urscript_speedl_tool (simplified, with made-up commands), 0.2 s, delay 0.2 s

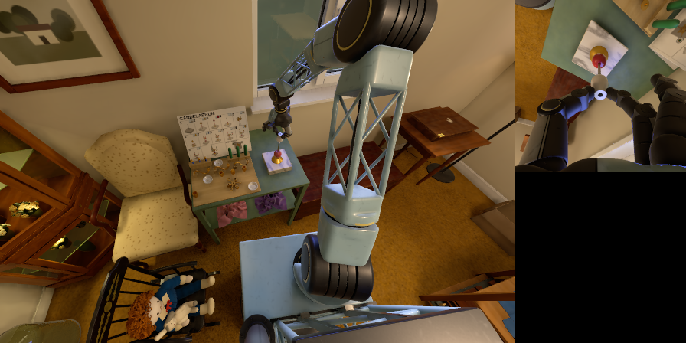R 128 695 752, 10 99 14, -72 -3 70, 15, tips 0 -20 175, 30 94 176, 0 18 178, -30 94 176. Base. Head -7 54. Camera 1740, 0 81 58, 100 0 0

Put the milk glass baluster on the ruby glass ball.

speedl(in_tool([0.000, -0.001, 0.017, 0.00, 0.00, 0.00]), a=5)
rq_move(255)
set_thumb([0.000, 0.000, 0.000])
set_index([0.000, 0.000, 0.000])
set_middle([0.000, 0.000, 0.000])
set_ring([0.000, 0.000, 0.000])
set_base([0.000, 0.000, 0.00])
set_head([0.00, 0.00])
